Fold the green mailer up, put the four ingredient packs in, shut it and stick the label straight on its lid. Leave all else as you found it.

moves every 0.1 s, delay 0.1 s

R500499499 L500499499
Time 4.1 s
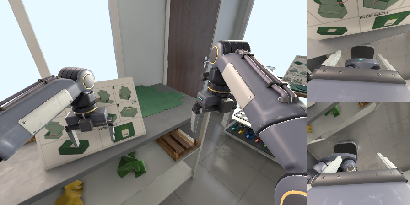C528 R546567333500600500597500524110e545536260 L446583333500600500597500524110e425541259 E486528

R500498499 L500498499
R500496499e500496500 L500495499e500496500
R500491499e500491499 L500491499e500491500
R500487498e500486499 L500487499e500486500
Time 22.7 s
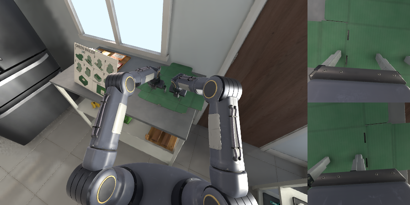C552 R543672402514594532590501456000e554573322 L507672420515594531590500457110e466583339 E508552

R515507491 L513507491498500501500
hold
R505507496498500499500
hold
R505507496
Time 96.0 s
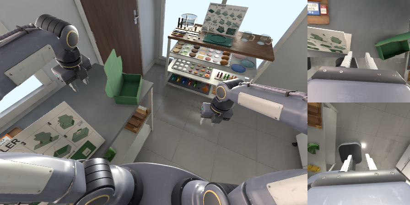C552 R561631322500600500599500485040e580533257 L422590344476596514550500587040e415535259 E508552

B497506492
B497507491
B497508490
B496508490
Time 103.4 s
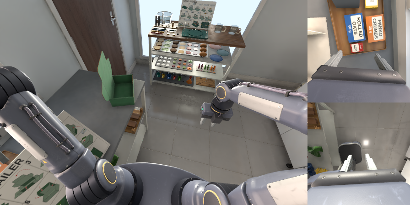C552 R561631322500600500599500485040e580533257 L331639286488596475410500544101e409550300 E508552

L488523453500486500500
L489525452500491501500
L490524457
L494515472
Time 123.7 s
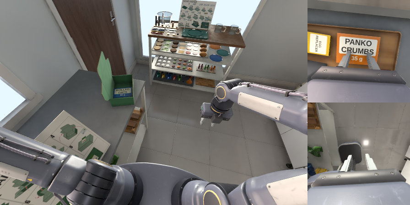C552 R561631322500600500599500485040e580533257 L306669266473596508525500597050e382567281 E508552

L519502487
L518502489
L517502491
L515502494
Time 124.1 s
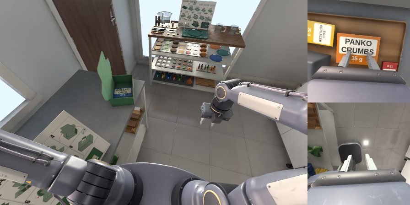C552 R561631322500600500599500485040e580533258 L313669261472596508525500597050e385562278 E508552

L511502496
L508502497
hold
L504501499
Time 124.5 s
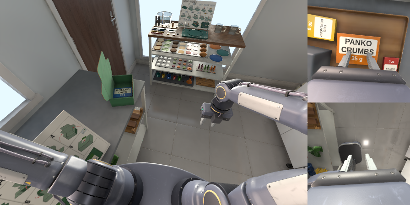C552 R561631322500600500599500485040e580533257 L316669260472596508525500597050e386561277 E508552

L503496499
L502489499
L500479499500496500500
L500475499500492500500
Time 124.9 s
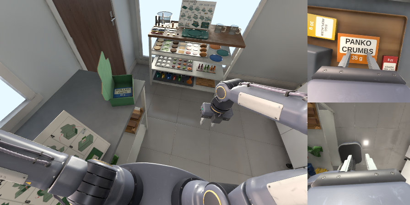C552 R561631322500600500599500485040e580533257 L317667260473596508525499597050e387559277 E508552

L500482500500487500500
L499492500500483500500
L498497500500481500500
L498498500500481500500
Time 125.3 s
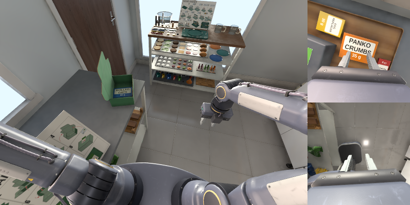C552 R561631322500600500599500485040e580533257 L316661260472596502504499600050e390557281 E508552

L499498499500482500500
L499498499500482500500
L499498499500481500500
L499498500500481500500
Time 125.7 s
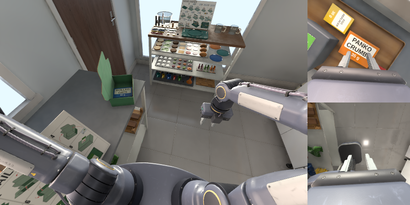C552 R561631322500600500599500485040e580533257 L315660260473596493474500597050e391559288 E508552

L499497500500481500500
L499498500500481500500
L500498499500482500500
L500498499500482500500
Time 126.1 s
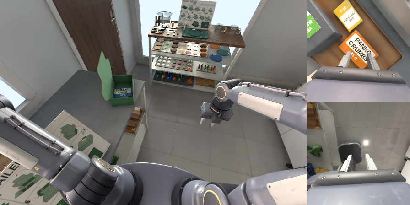C552 R561631322500600500599500485040e580533257 L314660260476596486449500586050e391563294 E508552

L500497500501481500500
L499498500500481500500e498513514
L499498500500482500500
L500498500500482500500
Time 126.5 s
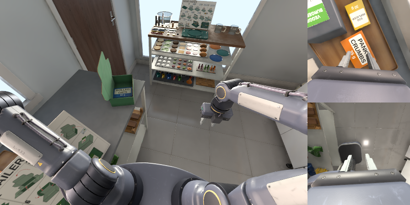C552 R561631322500600500599500485040e580533257 L314659260480596481430500572050e390566297 E508552

L500497499500481501500
L500497499500481501500
L500498500501481500500
L500498500501481500500
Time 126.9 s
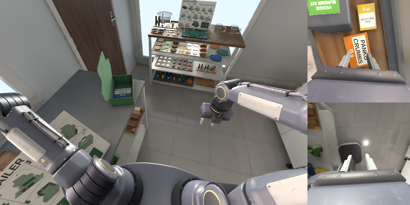C552 R561631322500600500599500485040e580533257 L314658261486596476414499550050e389571301 E508552

L500498499500482500500
L500498500500483500500
L500498500500489500500
L501498499500496500500
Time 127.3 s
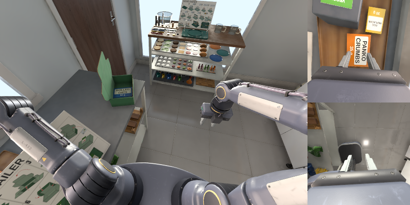C552 R561631322500600500599500485040e580533257 L313658261492596474404499526050e387577303 E508552

hold
hold
L501504499500500500540
L501508498500500500540
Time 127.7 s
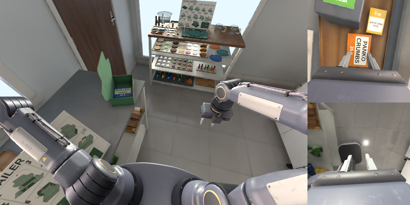C552 R561631322500600500599500485040e580533257 L313658261493596474403500526050e387577303 E508552

L500510497500500500540
L500509497500500500540e497508501
L501509497500500500540e497508502
L501510498500501500540e497507501
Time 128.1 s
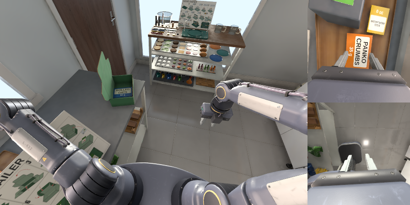C552 R561631322500600500599500485040e580533257 L313662260493596473403500525072e386579303 E508552

L501510497e497506500
L501510498
L501509498
L501510499
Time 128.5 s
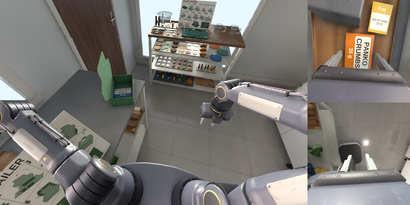C552 R561631322500600500599500485040e580533257 L313667260493596473404500526105e385582303 E508552

L501511499
L501510499
L501505499
hold
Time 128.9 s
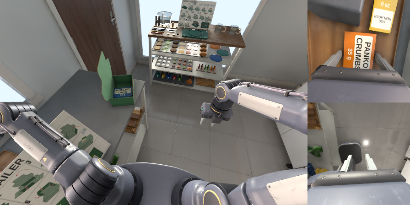C552 R561631322500600500599500485040e580533257 L313671260493596473404500526105e384584303 E508552

hold
L500499499500500500497
hold
hold
hold
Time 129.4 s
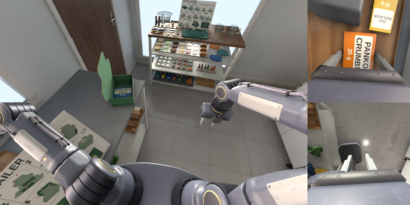C552 R561631322500600500599500485040e580533257 L313671260493596473403500526102e384585303 E508552

L501499499500500500497
hold
L501499499500500500497
hold
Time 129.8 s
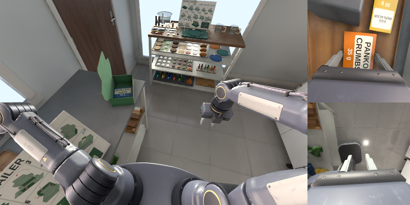C552 R561631322500600500599500485040e580533257 L313671260493596473403500526096e384585303 E508552

L501499499501500500497
hold
L501499499500500500497
hold
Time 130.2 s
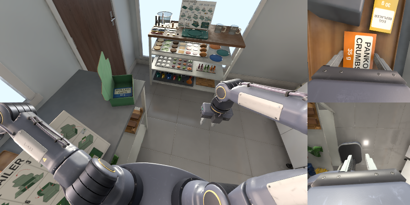C552 R561631322500600500599500485040e580533257 L313671259493596474403500526094e384584303 E508552

hold
hold
L501494499
L501489499
L500485499
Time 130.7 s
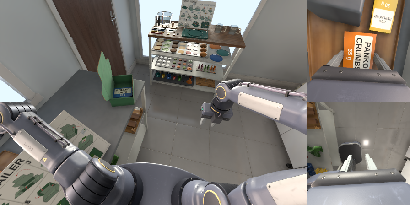C552 R561631322500600500599500485040e580533257 L313670260493596473404500526094e384584303 E508552

L502483502
L512479517
L523477533
L528476541500503500500
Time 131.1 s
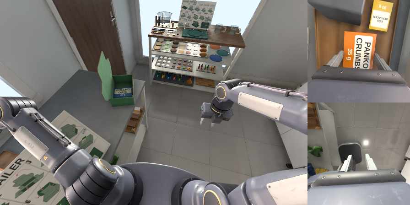C552 R562631322500600500599500485040e581533258 L316663264493596474404500526094e387579305 E508552

L528476541500506500500e536475521
L529475541500508500500e538475519
L529474541500509500500e539475515
L529474540500509500500e538475511
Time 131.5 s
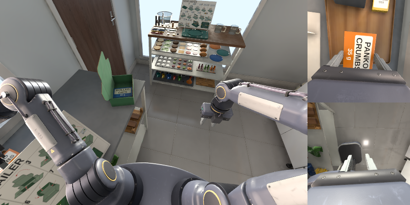C552 R561631322500600500599500485040e580533257 L328653282490596474406500535094e402568313 E508552

L529474541500509500500e538477508
L530474541500509499500e538479506
L530474540500509499500e538481503
L530474539500509500500e537483502
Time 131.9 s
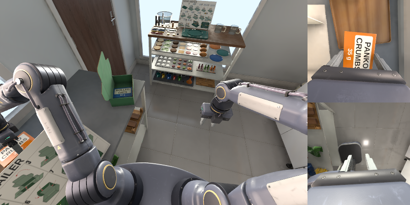C552 R561631322500600500599500485040e580533257 L340642299487596476412500547094e418558317 E508552

L530474538500509500500e536485500
L530474538500509500500e534486499
L532474538500509500500e533488497
L533474537500509500500e532489496
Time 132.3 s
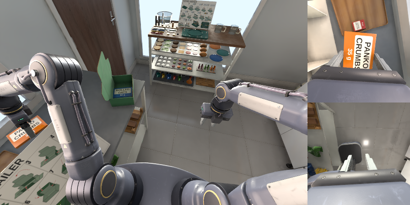C552 R561631322500600500599500485040e580533257 L352632316483596478419500558094e433551317 E508552

L533474536500509499500e531491496
L535473535500510499500
L536474534500509500500
L538475531500509500500
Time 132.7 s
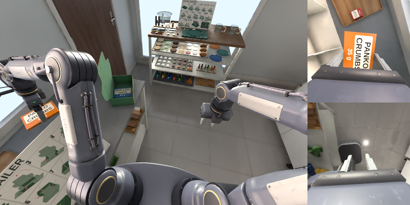C552 R561631322500600500599500485040e580533257 L366621331481596480428500569094e446547315 E508552

L540475530500509500500
L542475527500509500500
L544477524500509500500
L546479522500509499500
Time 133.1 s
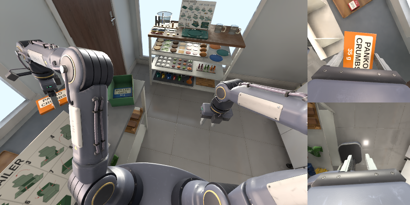C552 R561631322500600500599500485040e580533257 L383611344478596483437500578094e459544311 E508552

L548482519500509499500
L550485516500509500500e530499487
L552489514500509500500e530501486
L554493513500509500500e529501486
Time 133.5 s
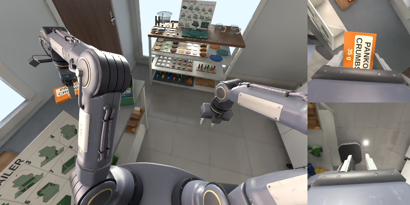C552 R561631322500600500599500485040e580533257 L406603353476596486450500586094e474542304 E508552

L553497512500509499500e527502486
L552501512500509499500
L552505514500509500500
L552509517500509500500
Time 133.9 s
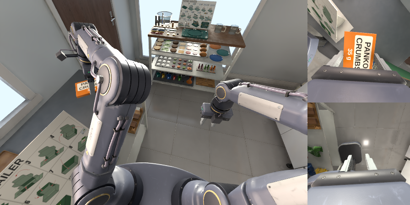C552 R561631322500600500599500485040e580533257 L426603358475596489460500592094e482543299 E508552

L551513519500509500500
L545517522500509499500
L540521527501509499500
L533527533501509499500
